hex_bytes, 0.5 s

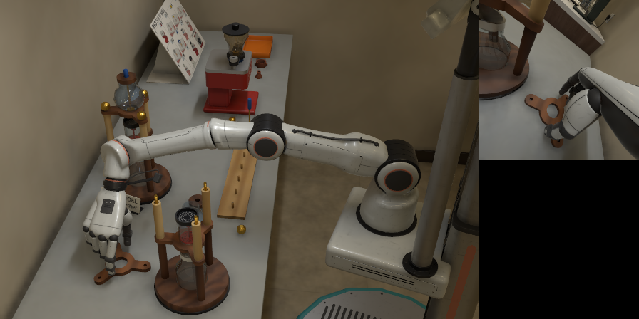R -347 1200 1186, 0 100 -1, -23 -1 -97, 64, tips 21 8 177, 21 124 178, 9 62 106, -14 57 94, -31 56 85. Base. Camera 1244, 0 59 81, 100 1 0

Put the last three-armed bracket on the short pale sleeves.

8047FF89C7FE7EB7E3891800800800800800800800800800800800800800800800800800800
